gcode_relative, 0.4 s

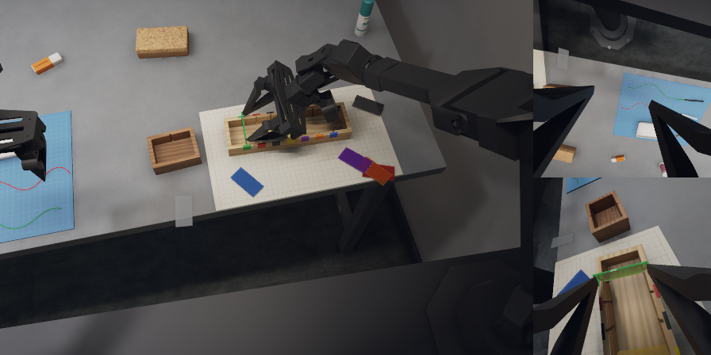R 478 -143 47, -4 70 -72, 100 0 -6, 59. L 345 197 208, -5 -3 -100, 3 100 -3, 66. Camera 25 -102 767, 43 -7 -90, -15 -99 0

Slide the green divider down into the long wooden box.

T1 G91 G1 X-1.4 Y0.3 Z-1.5 A0.0 B-1.0 C0.0 S54.3
